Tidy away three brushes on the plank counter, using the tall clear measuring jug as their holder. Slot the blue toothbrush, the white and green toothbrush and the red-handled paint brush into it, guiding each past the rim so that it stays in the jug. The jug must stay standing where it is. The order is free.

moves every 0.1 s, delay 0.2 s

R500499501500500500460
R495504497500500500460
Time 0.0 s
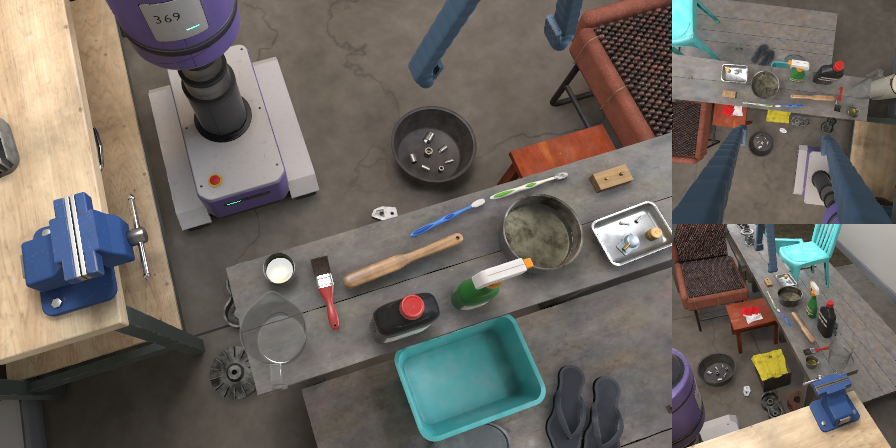C571 R559671375500600500405500469190e474530431

R487512490500500500460
R478520482499501500460
R472526476499501499460
R469529474499501499460
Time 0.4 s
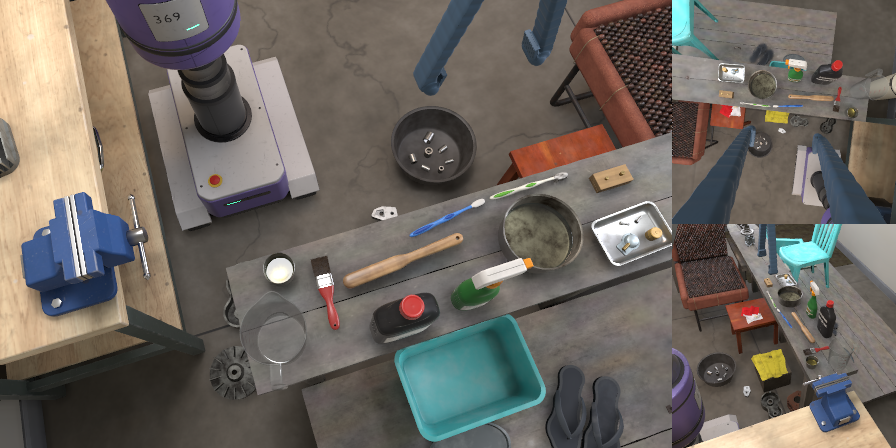C571 R556675372500600500405500470142e473530430

R467529472499501500460
R468529472498501500460
R469530473498501500476
R468530474
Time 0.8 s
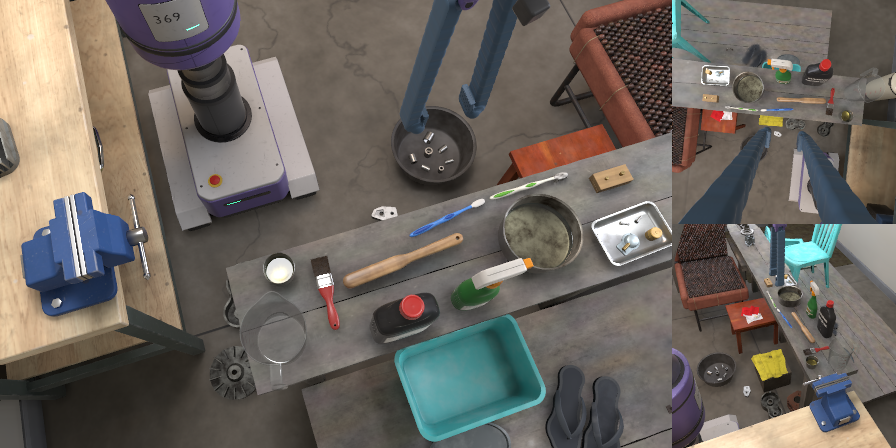C571 R542688360501600500404501471060e469531423

R468531474498501501500
R469531474
R469531474498501501500
R470532474498501500500
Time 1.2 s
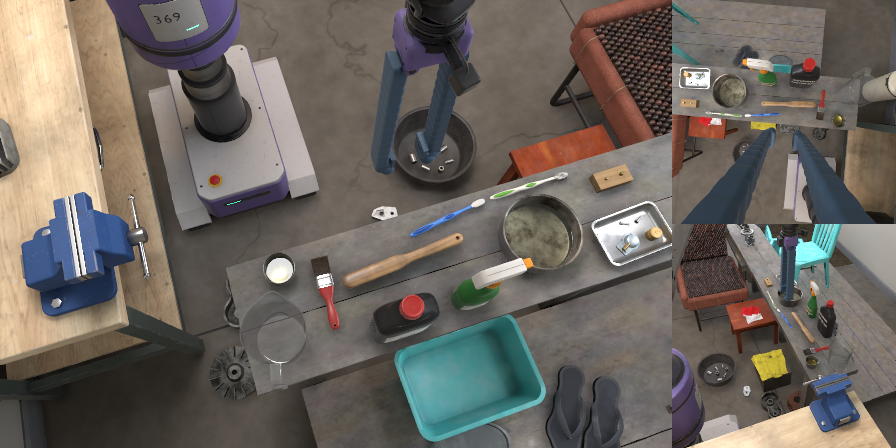C571 R528702348501600499404501472045e466533414

R470533475498501500500
R471533476
R472535477498501501500
R473537477
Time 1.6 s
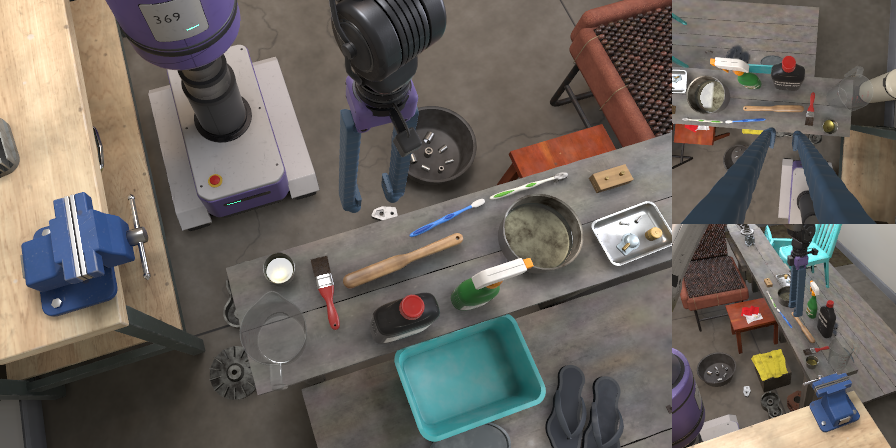C571 R515717337502600498404501474045e464538404

R473538478498501500500
R475539479498501500500
R476540480498501500500
R479539483
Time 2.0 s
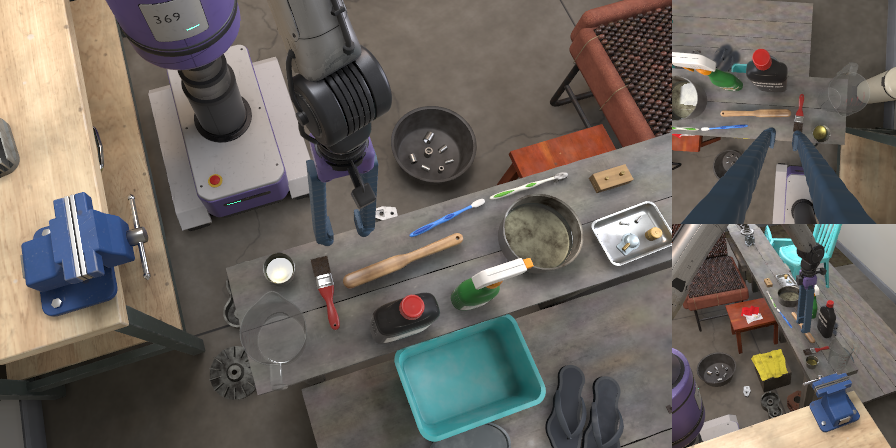C571 R504734326502600497403501475045e462547391

R482538486498501501500
R486533490
R491526494
R495516497498500500500
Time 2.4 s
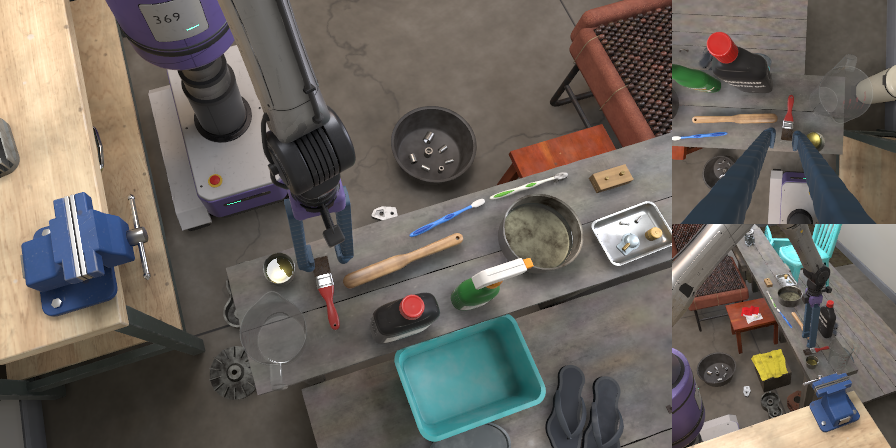C571 R495752319501600497403500476045e462558379

R498508499
R499503500
hold
hold
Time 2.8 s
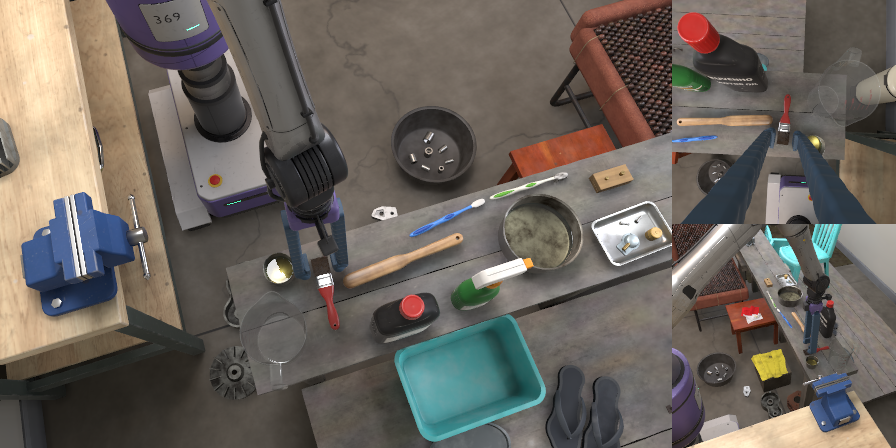C571 R493759318501600495403500476045e463563375

hold
R500498501
hold
R500497501
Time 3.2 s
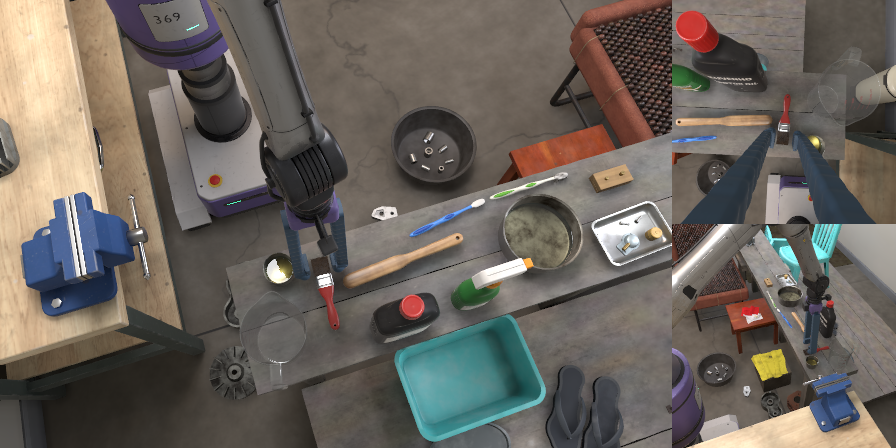C571 R493759318501600495403500476045e463563375

R500496501
hold
R500498501
hold
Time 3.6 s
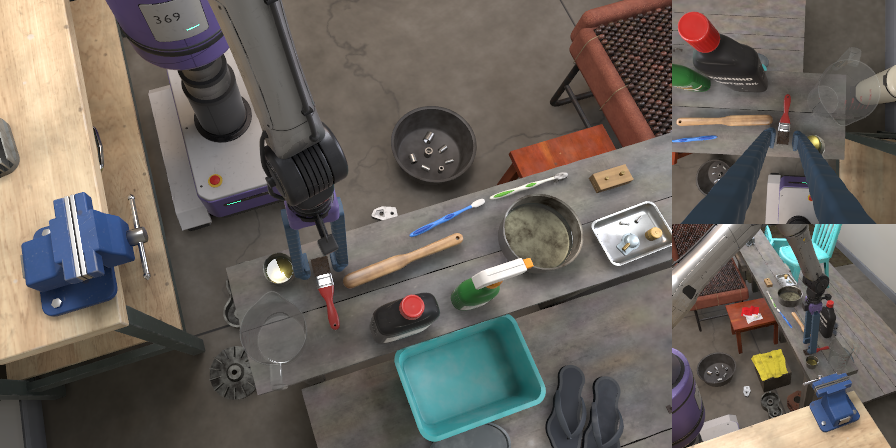C571 R493759318501600495403500476045e463563375

hold
R501499500
R502501499
R503503499
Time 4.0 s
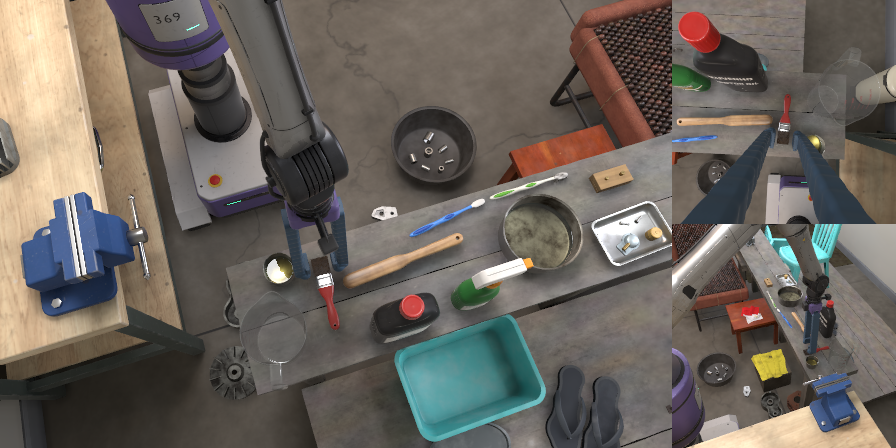C571 R493759318501600495403500476045e463563375

R502503500
R501503501
R500504501
R499504501
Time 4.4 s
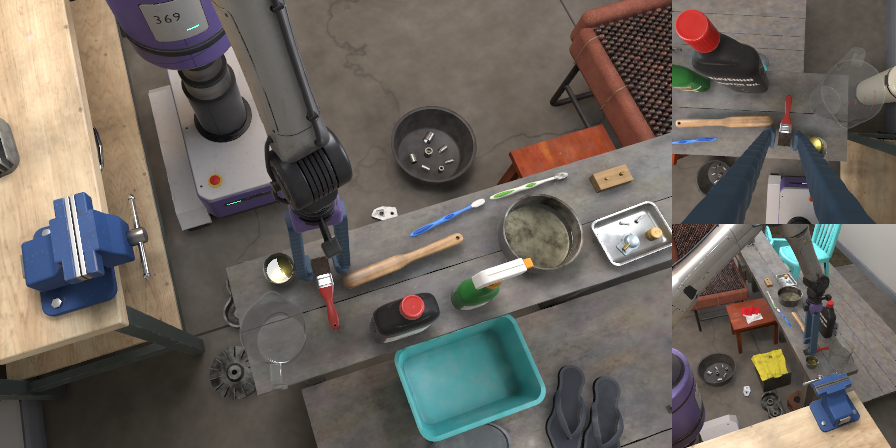C571 R494761317501600495403500476045e464565374

R499504500
R500504500
R500504501
R500504501
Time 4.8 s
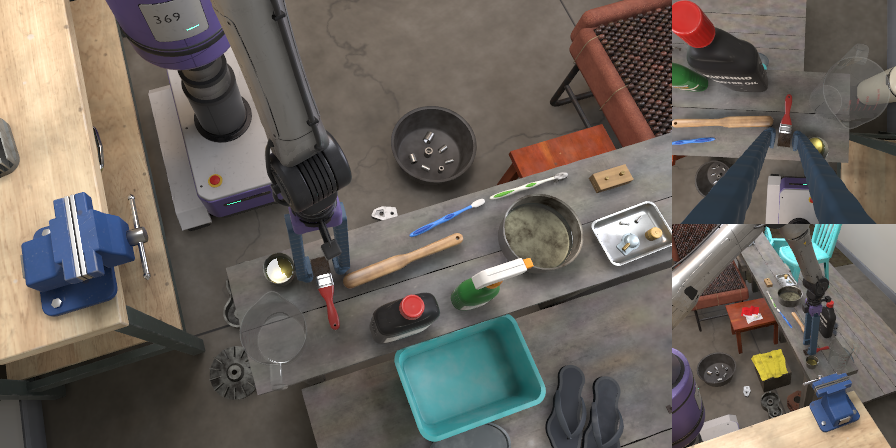C571 R494763317501600495403500476045e464566373

R500504501
R500504501
R499504501
R499504501
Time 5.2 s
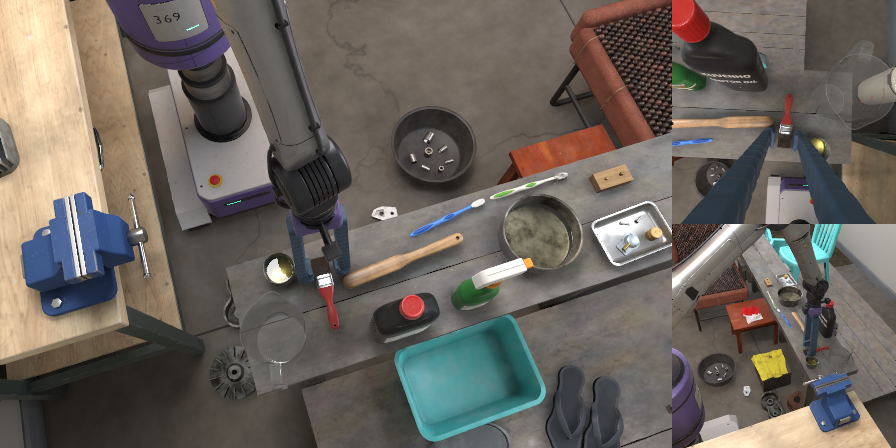C571 R495766317501600495403500476045e465568372

R500504500
R500504500
R500503501
R500504501
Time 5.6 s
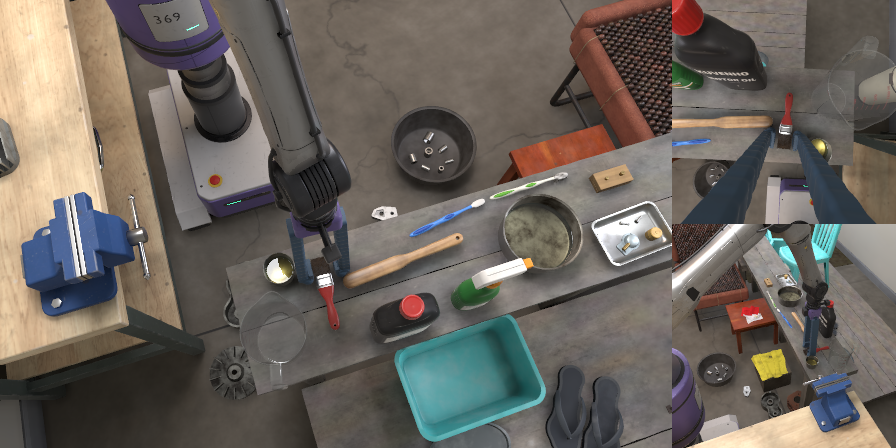C571 R494768317501600495403500476045e466570371

R500504501
R500504500
R500498500
hold
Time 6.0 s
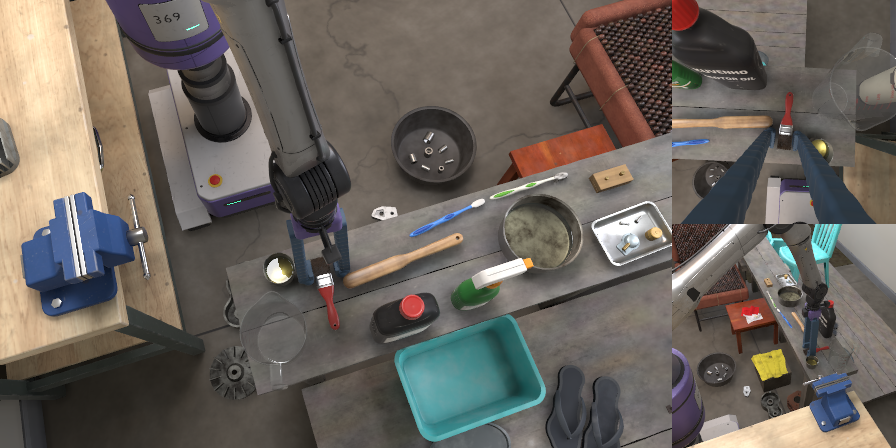C571 R494770317501600495403500476045e466571370

hold
hold
hold
hold
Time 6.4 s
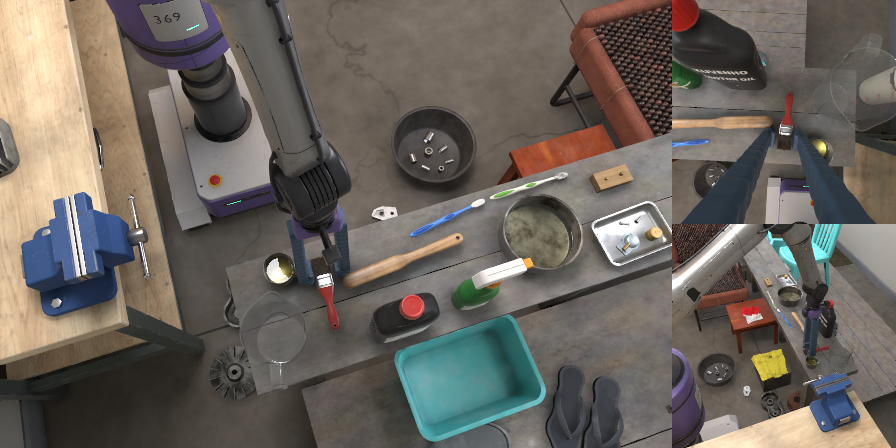C571 R495770317501600495403500476045e466571370

R499499501500500500460
R499499501500500500460
R499499501500500500460
R500499501500500500490
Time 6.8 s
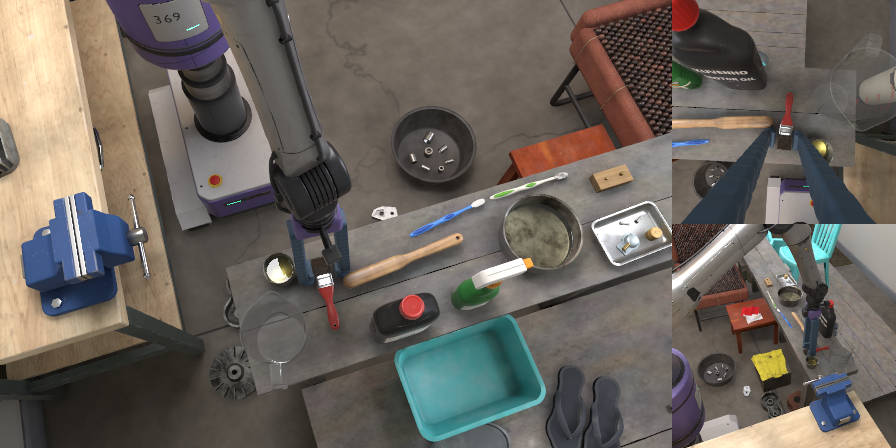C571 R495770317501600495403500476039e466571370

R500499501500500500490
R500499501500499500490
hold
R500499501500500500500
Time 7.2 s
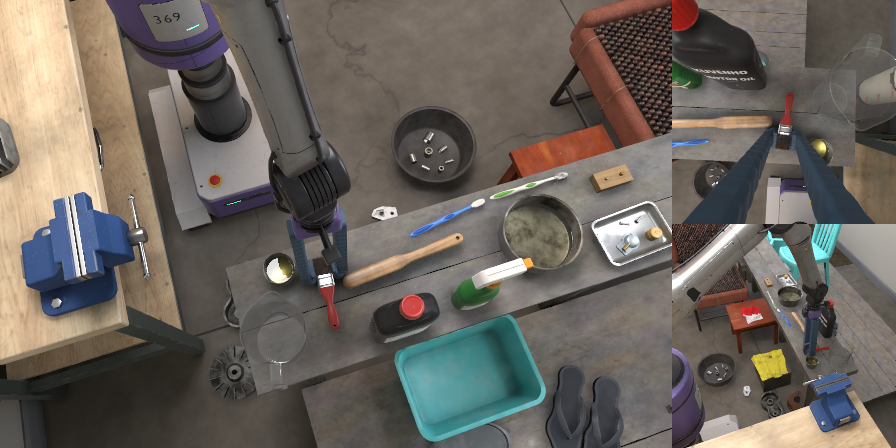C571 R494770317501600495403500476033e466571370

hold
hold
hold
hold
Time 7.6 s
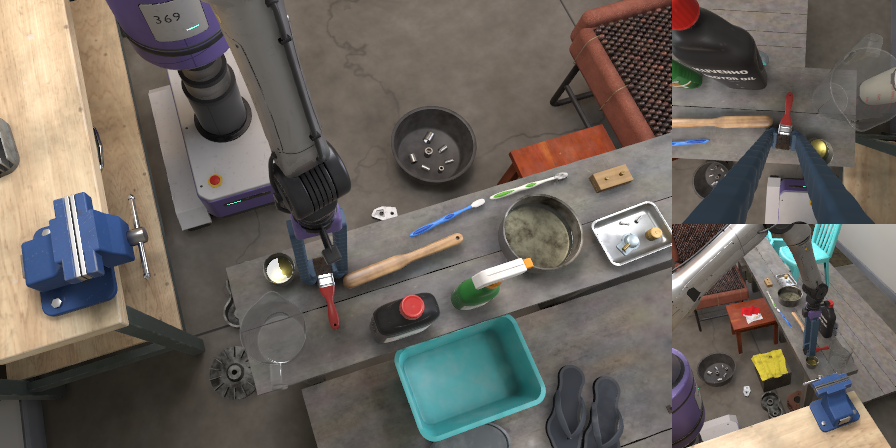C571 R494770317501600495403500476033e466571370

hold
R499485502500498503500
R498472504501495506500
R497464507501491511500
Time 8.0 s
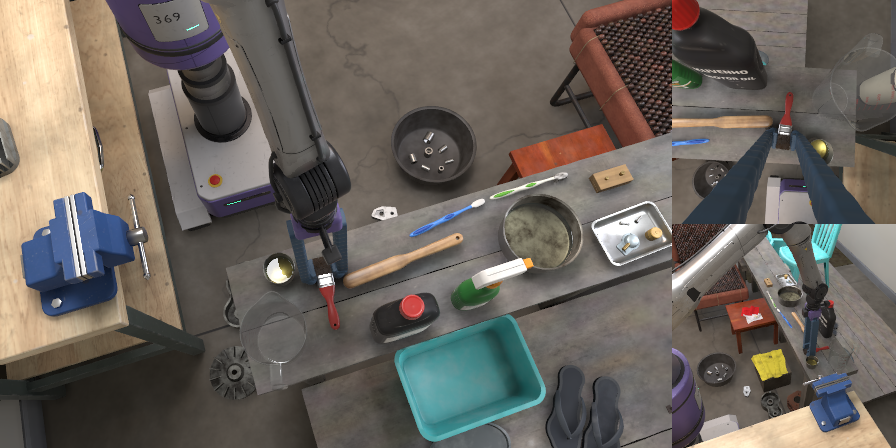C571 R494769318501600495403500475033e466571370

R495465507502489514500
R494467507502488516500
R493468506501488516500
R494470505500488516500
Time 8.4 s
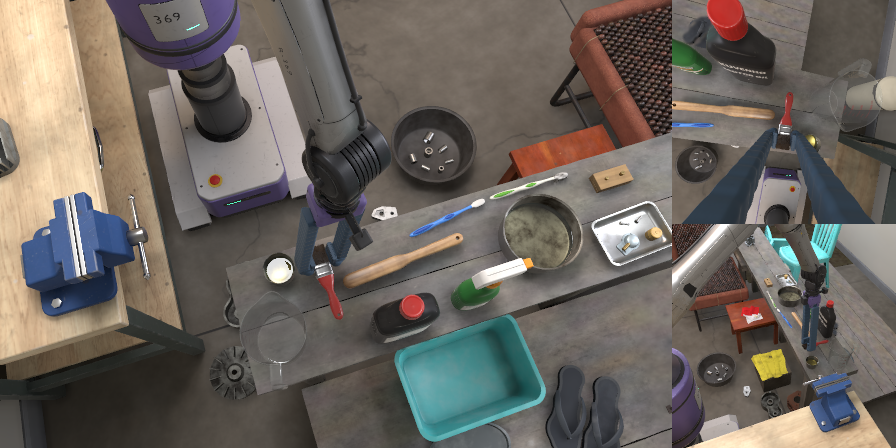C571 R493755320486599496409485462033e470565378

R494472504500488516500
R493474503501488516500
R494475502501488516500
R494476501500488515500
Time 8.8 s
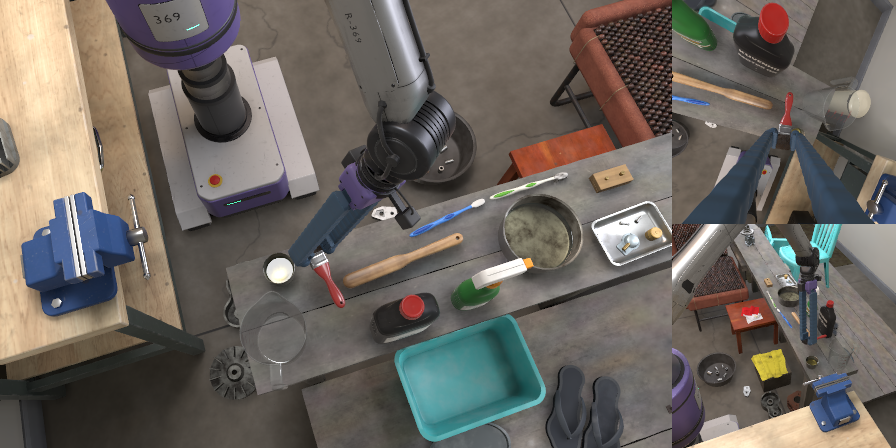C571 R490743322465593493423467446033e479564385

R493476501500488515500
R493477500500487515500
R493478499500487515500
R493479497499487515500
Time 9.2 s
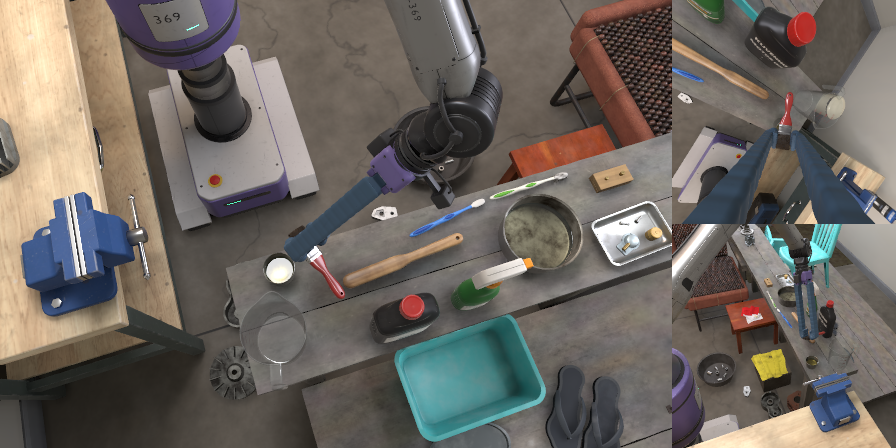C571 R487733322447584485443452433033e488567391

R493479496499487515500
R493479495499487515500
R494480495500487515500
R493481494500486514500
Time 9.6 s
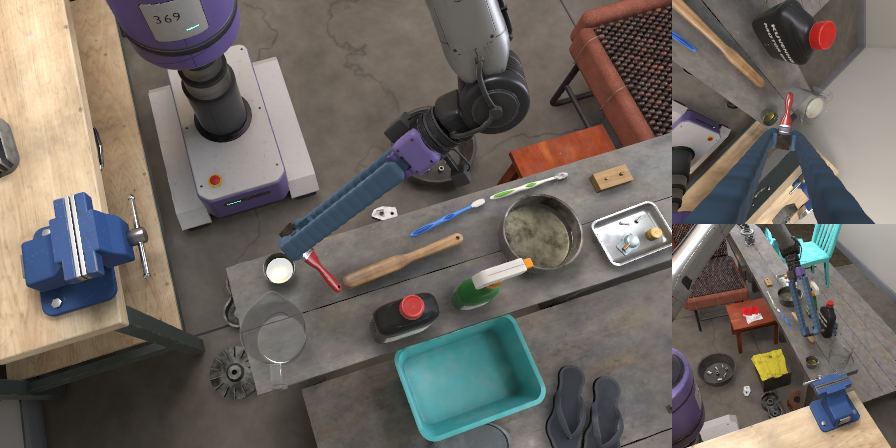C571 R484724320435571473469443424033e496570396

R493481492499486514500
R493481491499486514500
R493483490500487514500
R493484488500487514500
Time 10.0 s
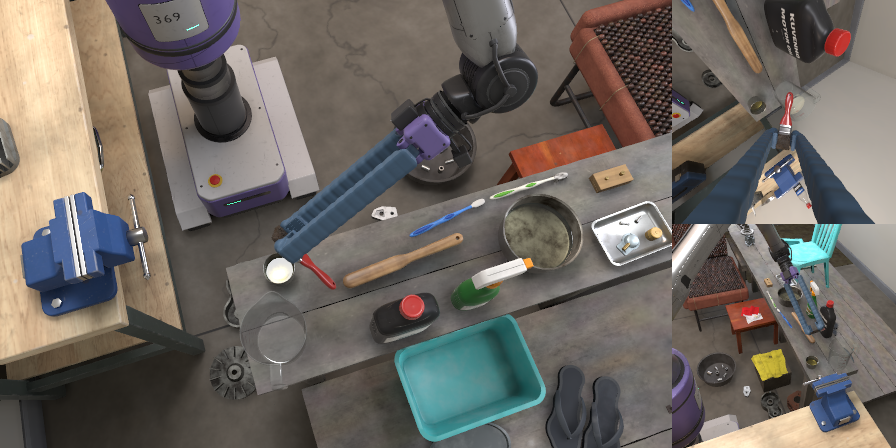C571 R481716317428556459497439421033e502572401

R494484487501486513500
R494484487501486513500
R493485486501486513500
R494487484501486513500
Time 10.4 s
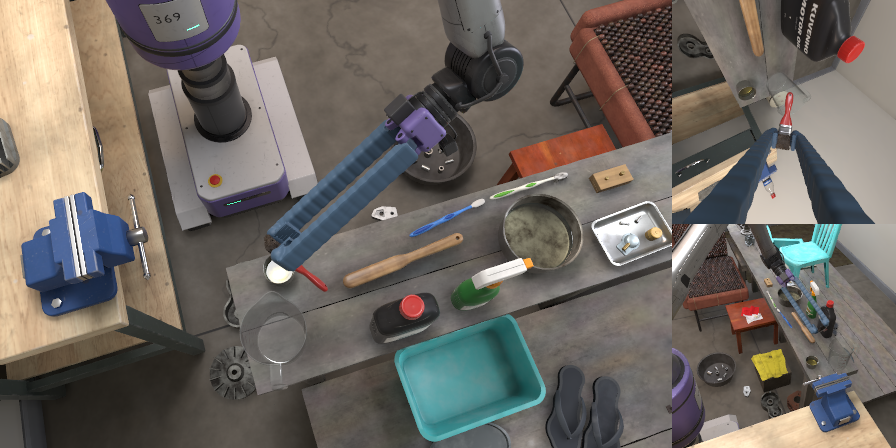C571 R479709311429543445526443422033e505574404

R494487483501486513500
R494488482501486513500
R494490481502486513500
R495491479502486513500
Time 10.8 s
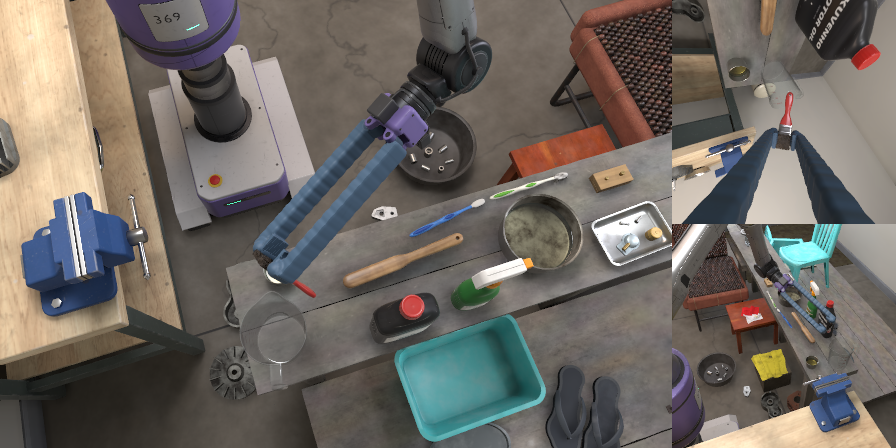C571 R476704303435531431552452430033e506575404

R495492478502486513500
R495493478503486513500
R495494478503487513500
R495495477503487513500
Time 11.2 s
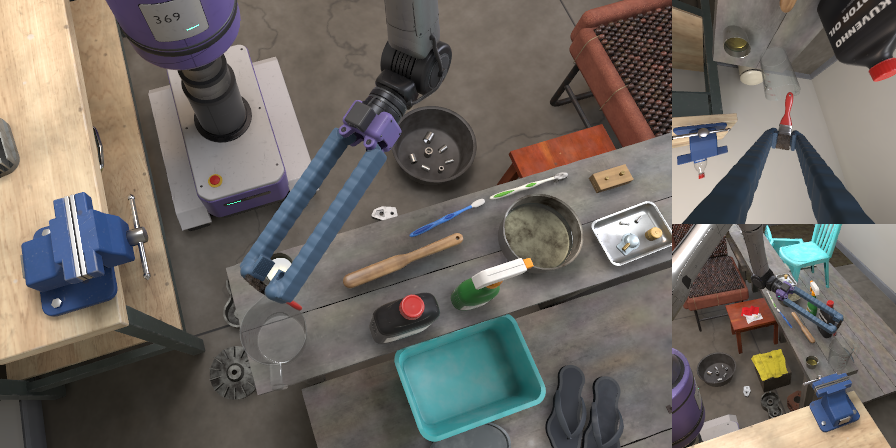C571 R474701294446522419574467442033e504576401

R497496476503487513500
R497497479503487512500
R497498483502488511500
R498498488501491509500
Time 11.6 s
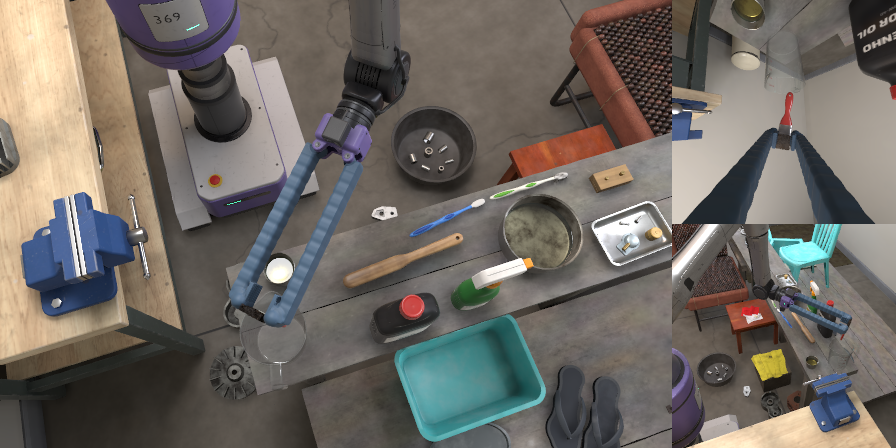C571 R473700283458517411589486456033e500576394

R499498493501494507500
R500498497500496505500
hold
R499498501500499501500
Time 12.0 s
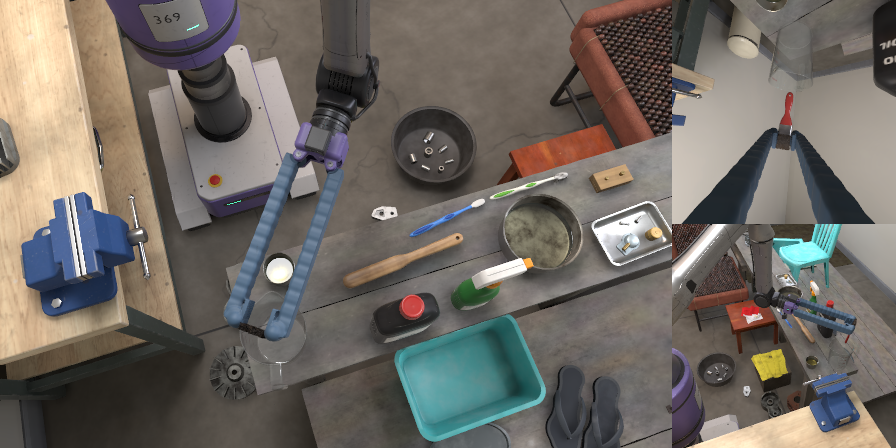C571 R472700278468514406595499467033e495577388

hold
hold
hold
R499505500500504500500
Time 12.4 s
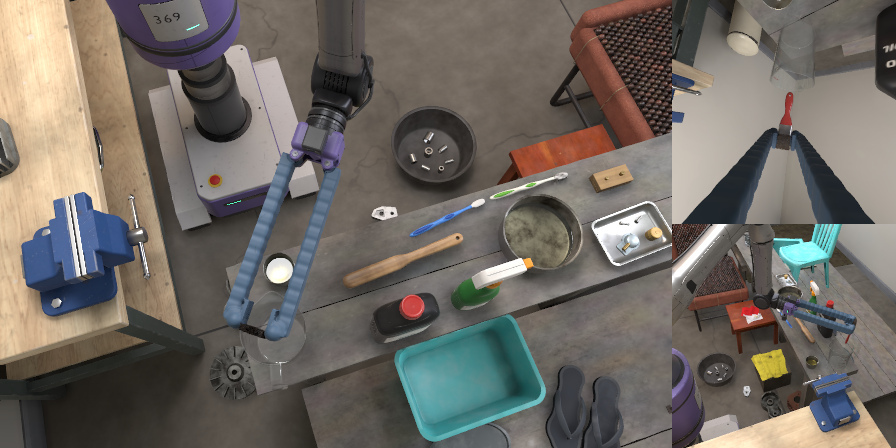C571 R472700278469514406595500469033e495578388

R498513500500508500500
R498524500499511500500
R497532500499512500500
R498538500500509500500
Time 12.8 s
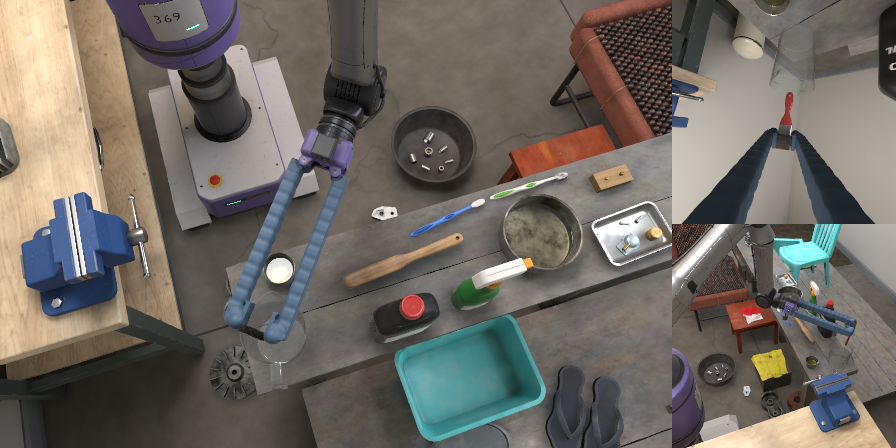C571 R471704278462514409592500461033e497581387

R498539500501505499500
R497536500501502499500
R498531500
R499524500
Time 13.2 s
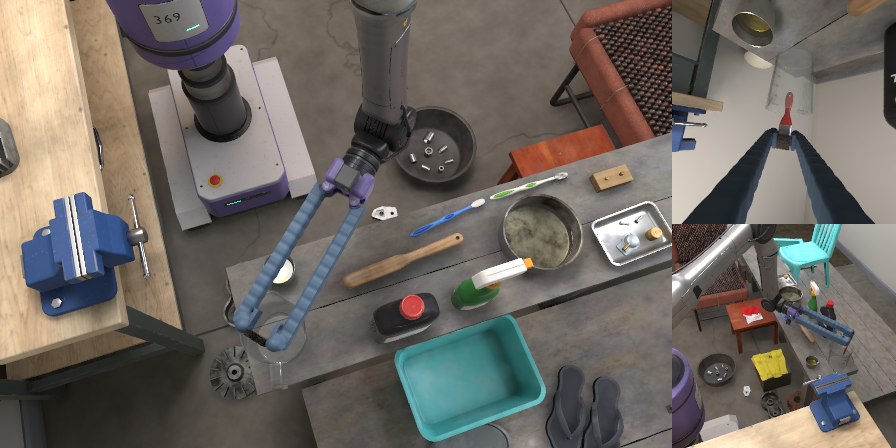C571 R470721278450513415586500449033e505600385

R500518500500499499500
R499512500
R499507500
hold
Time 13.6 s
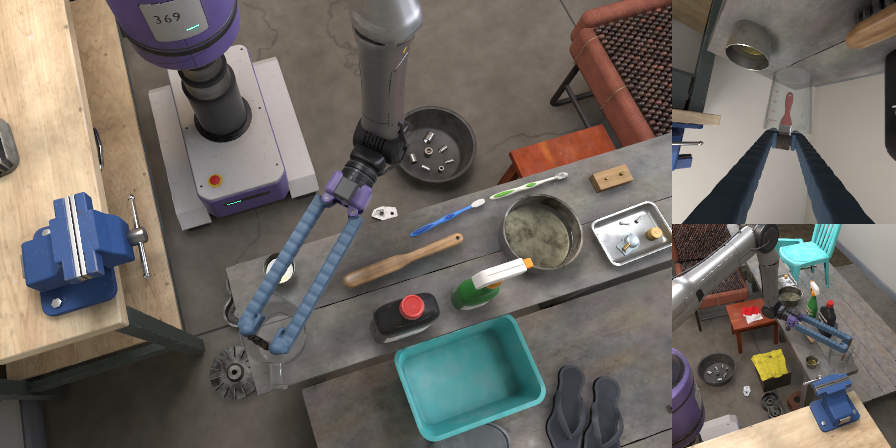C571 R470732277450513414586500450033e508611382

R500499501
hold
hold
R500498501500500500510
